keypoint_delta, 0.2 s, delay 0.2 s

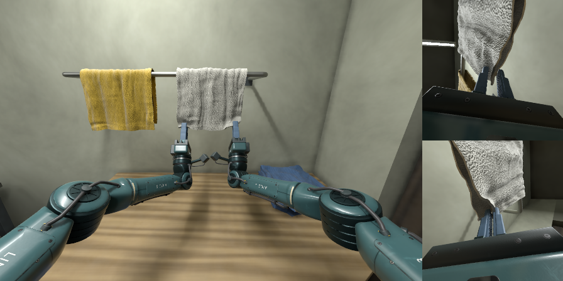R 94 136 611, 0 -78 63, 2 -63 -78, 5. L -105 147 617, -1 -77 63, -1 63 77, 19. Base. Head 0 18. Camera 1309, 0 31 95, 100 0 0

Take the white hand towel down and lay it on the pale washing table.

R500500500500503504500497497 L499506507503510514502486484 B500500500
